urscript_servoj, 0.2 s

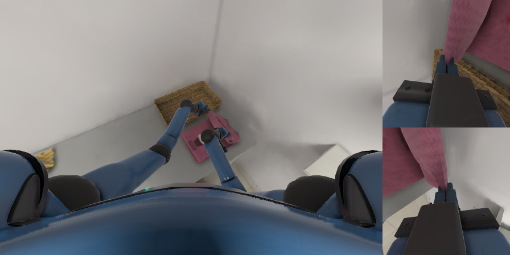R joints -24 -5 108 -48 -94 -14, 461 -228 1024, 38 -65 -66, 33 -57 75, 8. L joints -21 28 63 35 -56 -139, 654 -115 1025, 38 -65 -66, -34 57 -75, 8. Torso joints 836. Base. Head 0 60. Camera 97 0 1746, 50 0 -87, 0 -100 0
servoj([-0.4178, -0.0827, 1.8824, -0.8451, -1.6397, -0.2455]) # right
rq_move(234) # right
servoj([-0.3641, 0.4969, 1.1061, 0.6061, -0.9737, -2.4295]) # left
rq_move(234) # left
set_torso([0.836])
set_base([0.000, 0.000, 0.0000])
set_head([0.0021, 1.0478])

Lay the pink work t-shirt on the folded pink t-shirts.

servoj([-0.4707, -0.0928, 1.8558, -0.8075, -1.6614, -0.1786]) # right
rq_move(240) # right
servoj([-0.3447, 0.4553, 1.1377, 0.5801, -1.0075, -2.4316]) # left
rq_move(243) # left
